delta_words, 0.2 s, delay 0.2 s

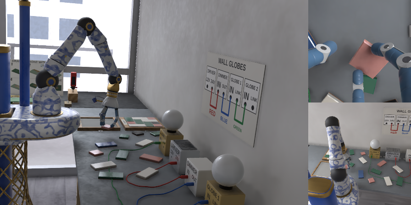R -220 560 1901, -11 97 -21, 45 24 86, 54, tips 0 -45 147, 27 12 150, -28 12 150. Base. Camera 638, 2 22 98, 100 -8 0

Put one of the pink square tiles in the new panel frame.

R left 10 up 8 away 108 ccw 16 close 15t500500500i487498497m513498497
